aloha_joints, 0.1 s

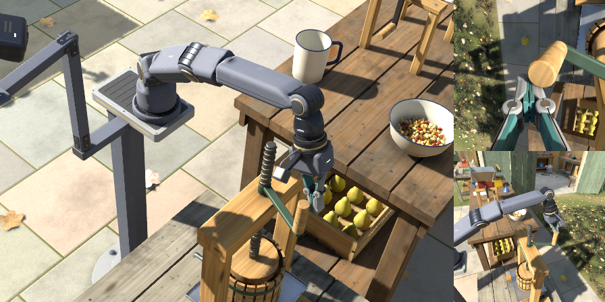R joints 28 47 43 38 -35 82 87, 703 -151 1207, 34 -9 -93, -94 -2 -34, 0. Camera 1045 -931 2193, -41 56 -72, 76 64 6
[0.494, 0.826, 0.759, 0.656, -0.617, 1.427, 1.512, 0.00]

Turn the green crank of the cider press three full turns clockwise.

[0.610, 0.807, 0.763, 0.695, -0.574, 1.418, 1.422, 0.01]
